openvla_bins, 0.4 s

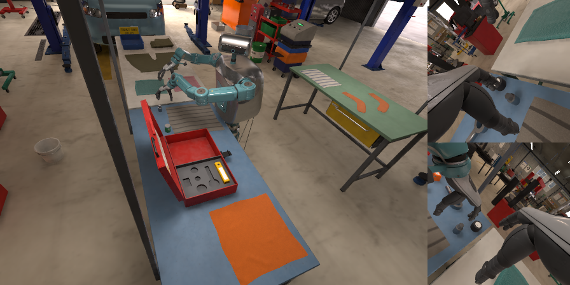R -374 -508 1672, -23 77 59, -77 22 -60, 96, tips 15 -12 123, 21 106 124, 4 106 125. L -380 -342 1637, -9 72 68, 98 17 -4, 84, tips 15 3 124, 21 -96 126, 4 -96 125. Base. Camera 1030, 9 -72 -68

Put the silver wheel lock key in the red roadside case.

128 128 128 128 128 128 255 128 128 128 128 128 128 128 128 128 115 128 130 126 143 143 207 129 124 128 128 131 128 128 131 128 128 128 128
